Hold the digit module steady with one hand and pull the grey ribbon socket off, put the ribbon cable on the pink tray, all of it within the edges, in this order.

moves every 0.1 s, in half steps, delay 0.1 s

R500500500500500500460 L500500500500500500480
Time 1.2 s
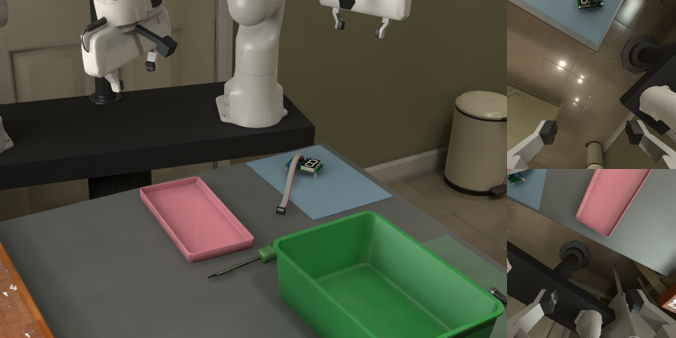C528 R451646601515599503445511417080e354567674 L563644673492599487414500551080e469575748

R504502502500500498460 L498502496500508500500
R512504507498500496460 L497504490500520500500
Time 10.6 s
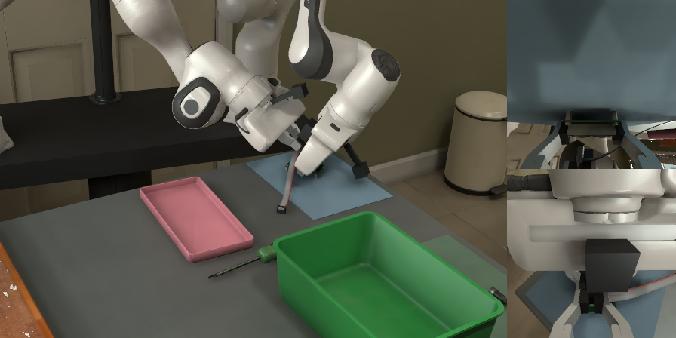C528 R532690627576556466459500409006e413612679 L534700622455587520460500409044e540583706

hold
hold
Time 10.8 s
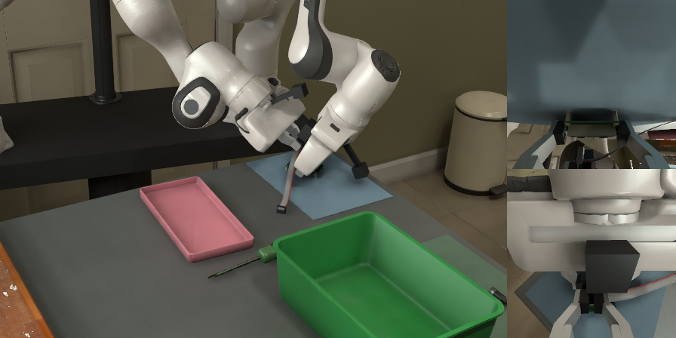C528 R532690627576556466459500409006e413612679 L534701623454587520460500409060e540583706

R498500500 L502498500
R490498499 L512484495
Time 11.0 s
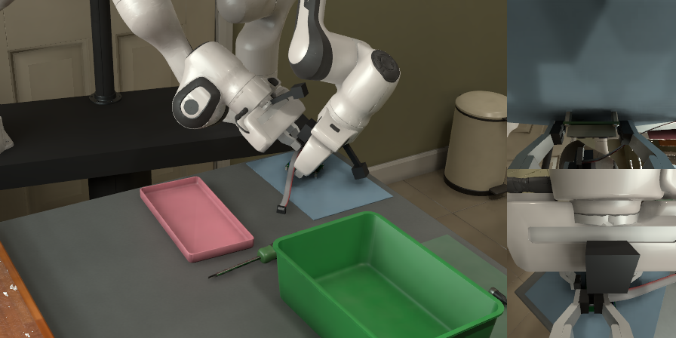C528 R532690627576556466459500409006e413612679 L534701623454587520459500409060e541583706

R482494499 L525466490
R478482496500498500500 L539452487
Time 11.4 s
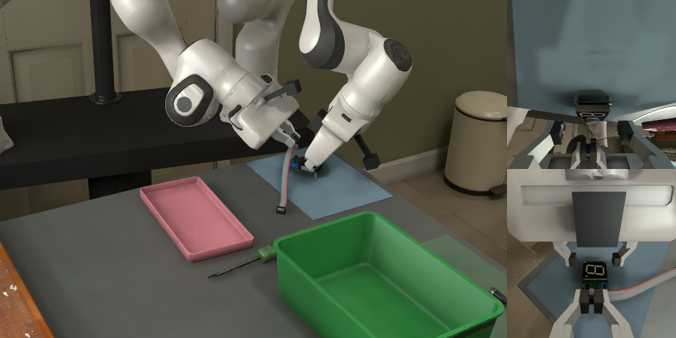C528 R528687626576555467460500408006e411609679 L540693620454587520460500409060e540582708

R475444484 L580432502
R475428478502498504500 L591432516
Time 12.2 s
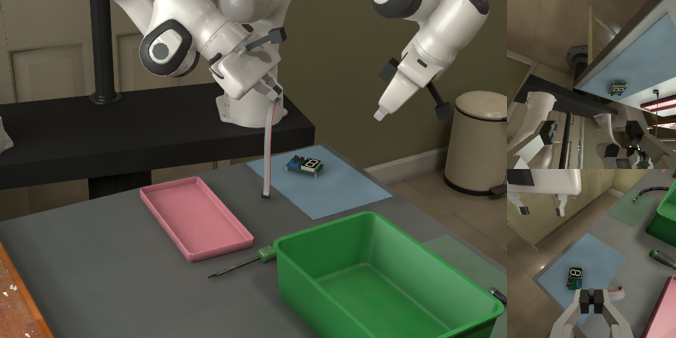C528 R517656614575560471465498406005e390587664 L574668629454587519460499409080e543579716

R461456451504486506500e427486427
R459466449503484508500
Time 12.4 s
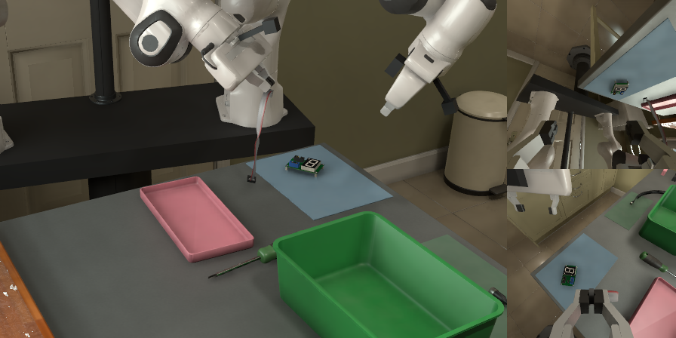C528 R513650609575562475470498405005e382584656 L576667630454587520460499409080e543579716

R452474436503482508500
R446482434503480508500
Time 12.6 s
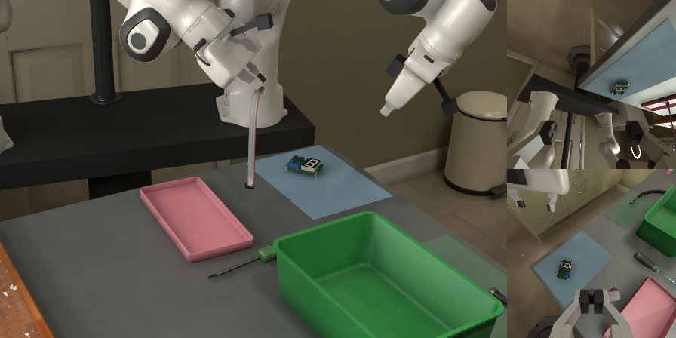C528 R509647603574564480476497403005e375583649 L576667630454587520459500409080e543579716

R439490426503476510500e410534407
R432496419505474512500e403556397
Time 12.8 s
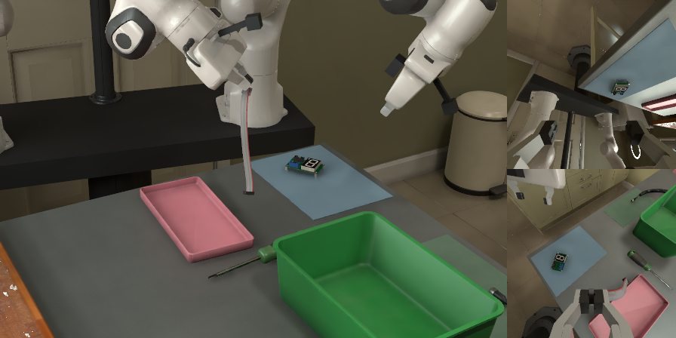C528 R503645596573567486484497401005e366584641 L576667630454587520459500409080e543579716

R430496413505476510500e407568403 L500500500
R435496423505478510500e420576418
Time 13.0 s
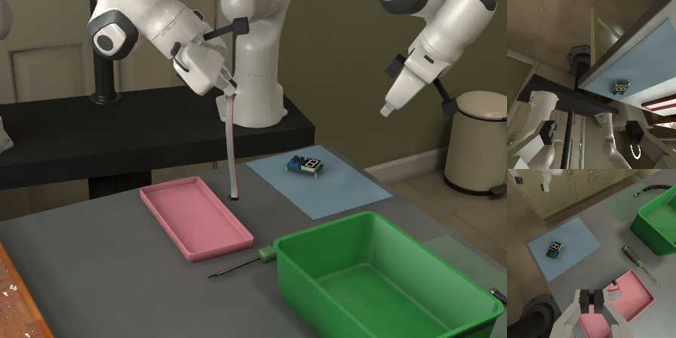C528 R495645587570571493494497400005e356589630 L576667630454587520459500409080e543579716

R446498436505480510500e440572438
R456502445503484508500e457566453
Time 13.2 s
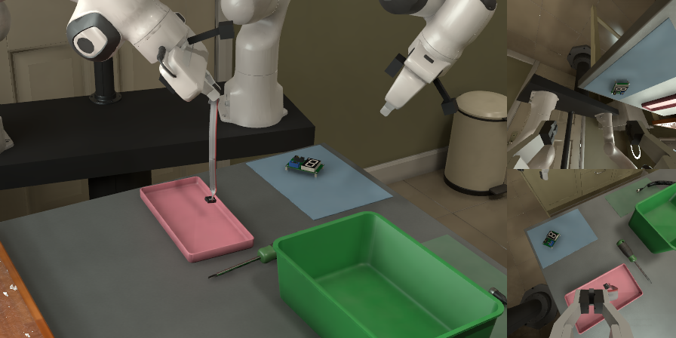C528 R487644578567574501504498400005e344600619 L576667630454587520459500409080e543579716

R467504460504488506500e472554464
R474504470502492506500e482542477
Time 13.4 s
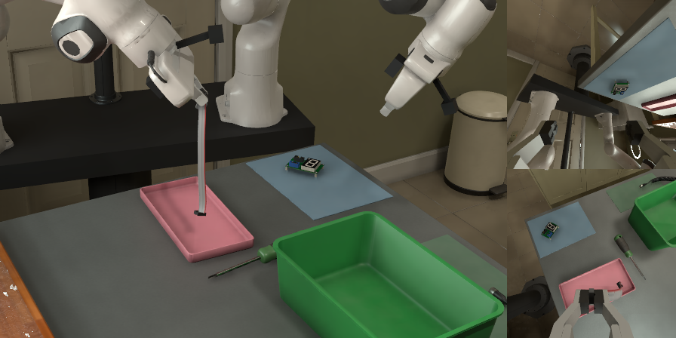C528 R484644574566575504508499400005e342604616 L576667630454587520459500409080e543579716

R485502483502494504500
hold
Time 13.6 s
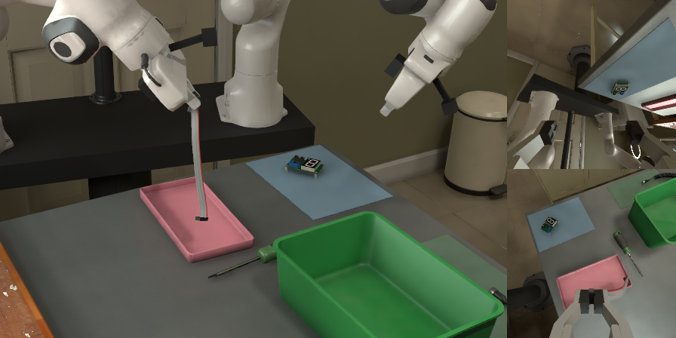C528 R481644571564577507511500401006e340608614 L576667630454587520460500409080e543579716

R500500498500500500500
hold
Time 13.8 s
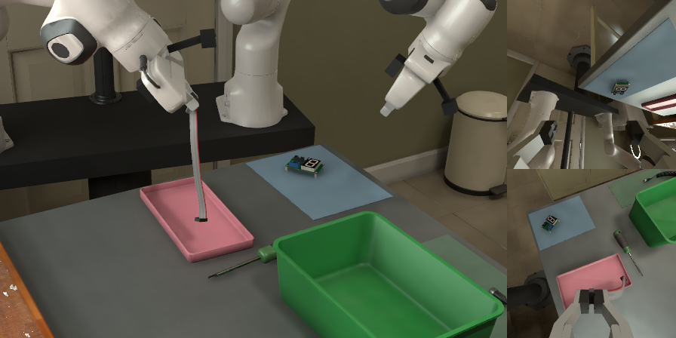C528 R481644571564577507511500401006e340610613 L576667630454587520460500409080e543579716

hold
hold
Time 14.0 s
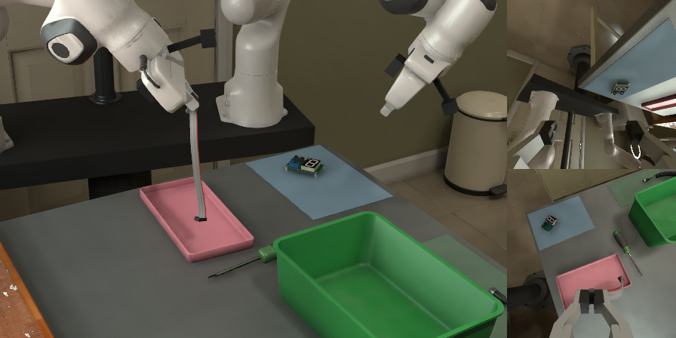C528 R481644571564577507511500401006e340610613 L576667630454587520460500409080e543579716

hold
R502500502
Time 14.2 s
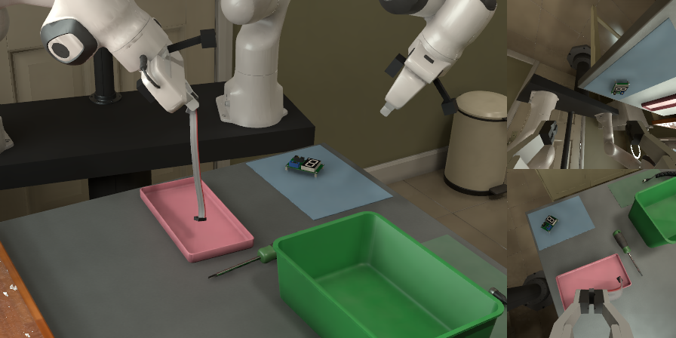C528 R481644571564577507511500401006e340610613 L576667630454587520460500409080e543579716

hold
hold
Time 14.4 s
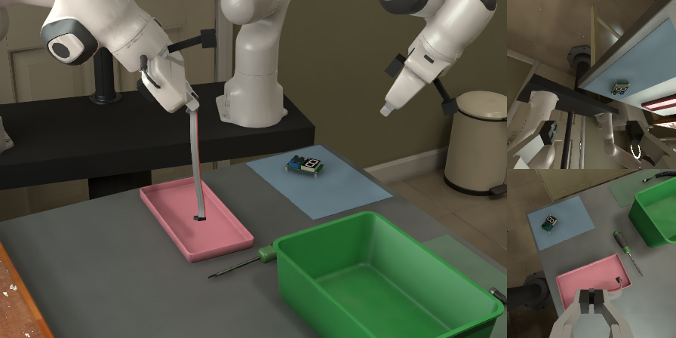C528 R481644571564577507511500401006e340609613 L576667630454587520460500409080e543579716

hold
hold
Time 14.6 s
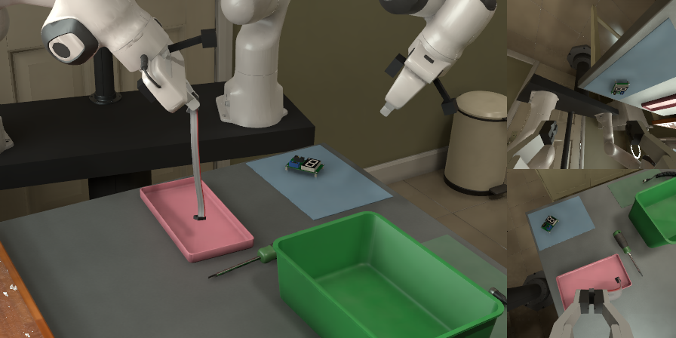C528 R481644571564577507511500401006e340609613 L576667630454587520460500409080e543579716

hold
hold
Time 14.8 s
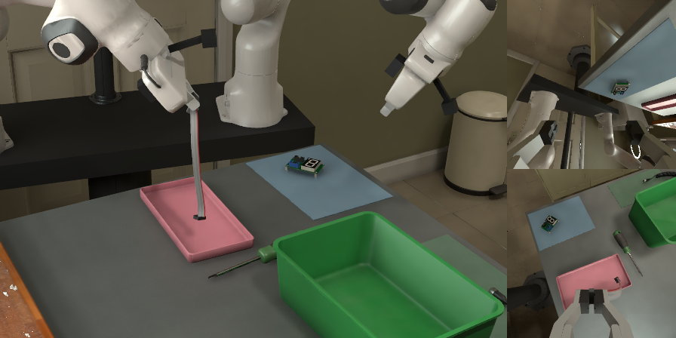C528 R481644571564577507511500401006e340609613 L576667630454587520460500409080e543579716

hold
hold
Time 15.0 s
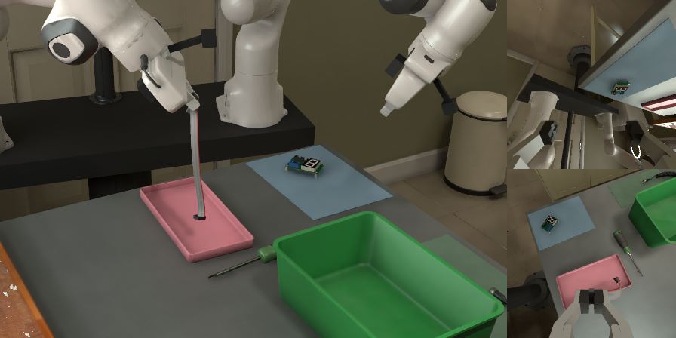C528 R481644571564577507511500401006e340609613 L576667630454587520460500409080e543579716

hold
R504516500
R508532503
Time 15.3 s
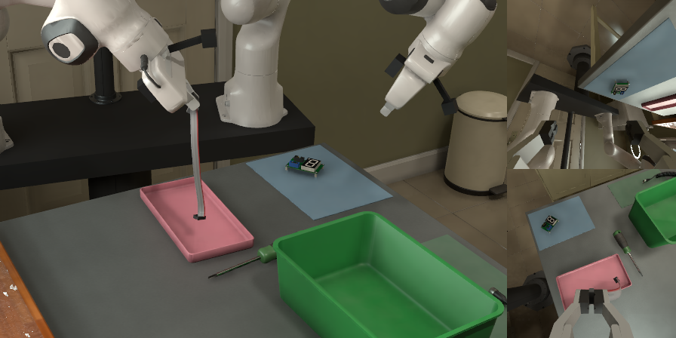C528 R481644571564577507511500401006e340609613 L576667630454587520460500409080e543579716

R509548509
R505552516 L500500500
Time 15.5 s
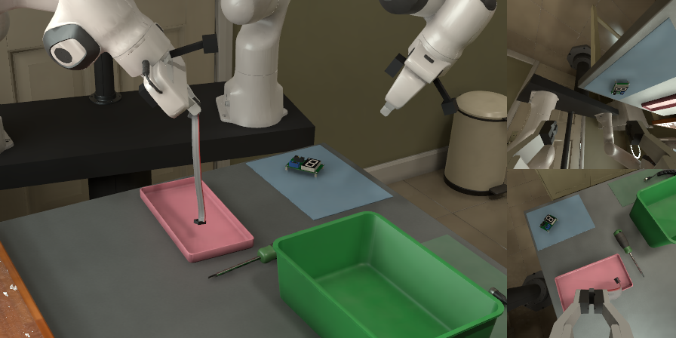C528 R482648571564577507511500401006e341611612 L576667630454587520460500409080e543579716

R500560526
R492564533500500502500
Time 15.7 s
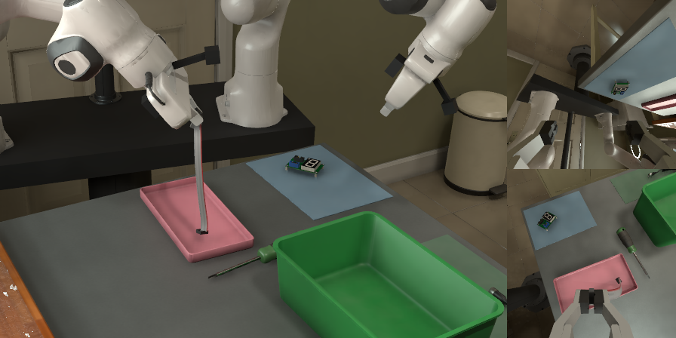C528 R483653573564577507511500401006e341612612 L576667630454587520460500409080e543579716

R483566541
R479564545500500502500
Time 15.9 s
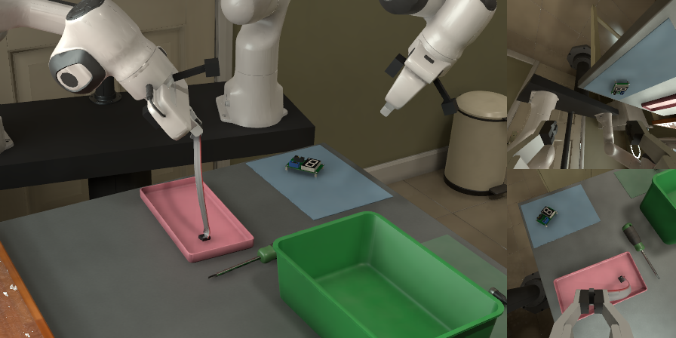C528 R482660577563577507511500401006e340613612 L576667630454587520460500409080e543579716

R477566544
R479570543500500502500
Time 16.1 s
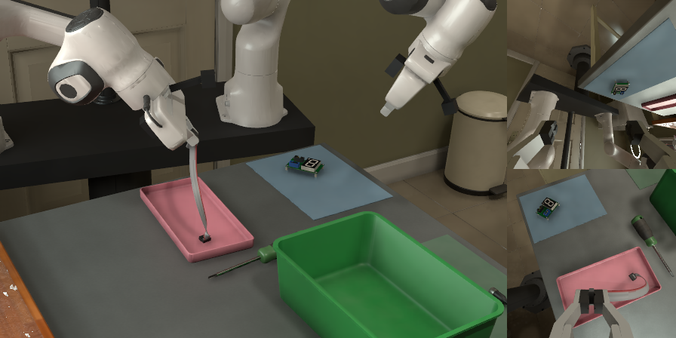C528 R480668582563577507511500401006e338612612 L576667630454587520460500409080e543579716

R481574537
R486574531502498502500
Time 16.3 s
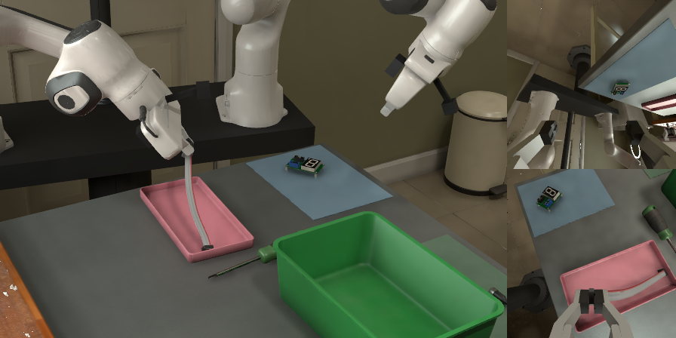C528 R477675586563578506511499401006e337612612 L576667630454587520460500409080e543579716

R488568523
R491562517500500502500
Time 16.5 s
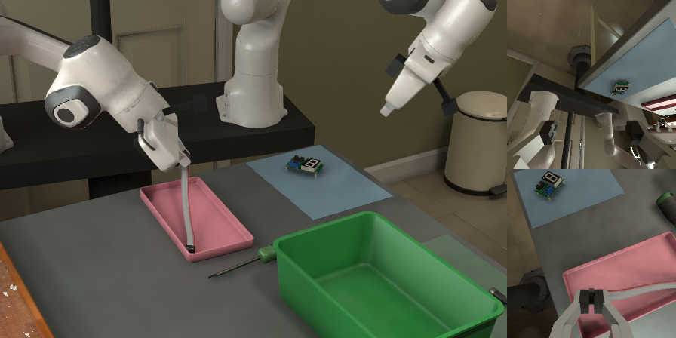C528 R476683590562578507511500401006e338613611 L576667630454587520460500409080e543579716

R493548512
R497536508500500502500
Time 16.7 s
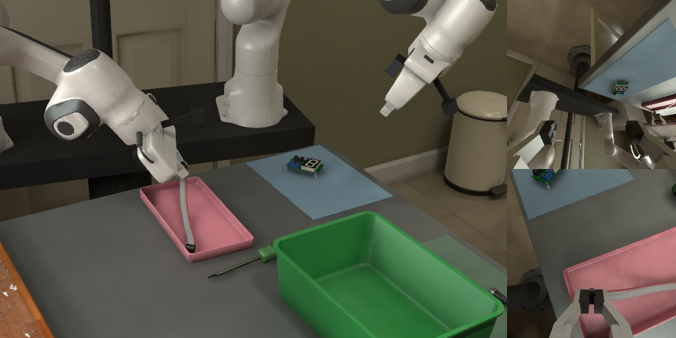C528 R475690592562578507511500401006e339615611 L576667630454587520460500409080e543579716

R498524502
R500516502
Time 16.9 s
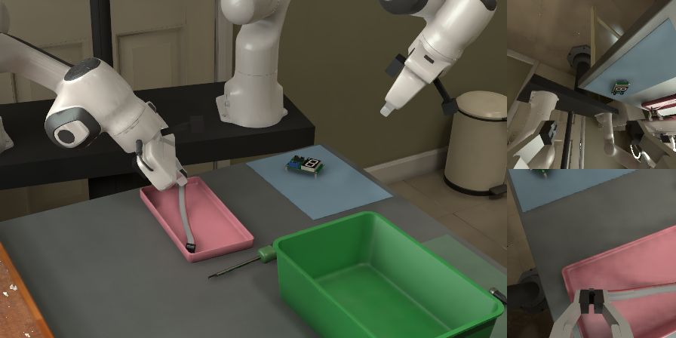C528 R474694592561579507511500401006e340615610 L576667630454587520460500409080e543579716

R500506500
hold
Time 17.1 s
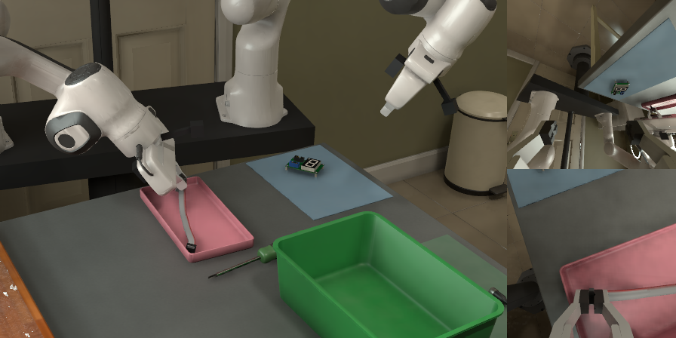C528 R474696593561579507511500401006e341616610 L576667630454587520460500409080e543579716

hold
hold
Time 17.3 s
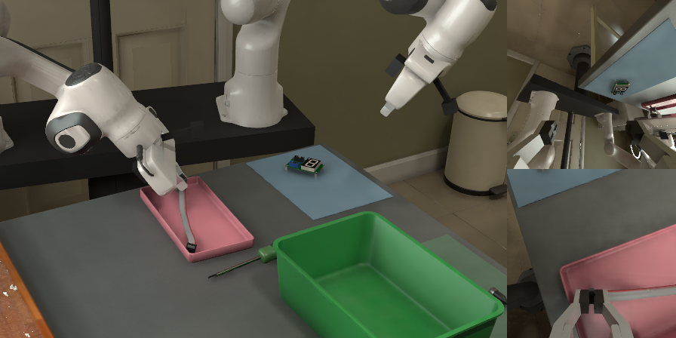C528 R474696593561579507511500401006e341616610 L576667630454587520460500409080e543579716

hold
hold
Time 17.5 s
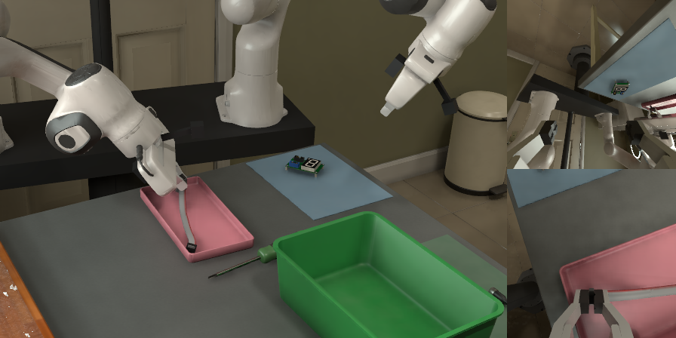C528 R474696593561579507511500401006e341616610 L576667630454587520460500409080e543579716

R498500498
hold
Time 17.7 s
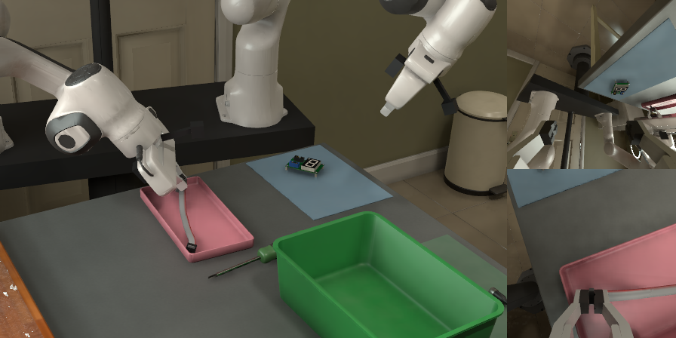C528 R474696593561579507511500401006e341616610 L576667630454587520460500409080e543579716

hold
hold
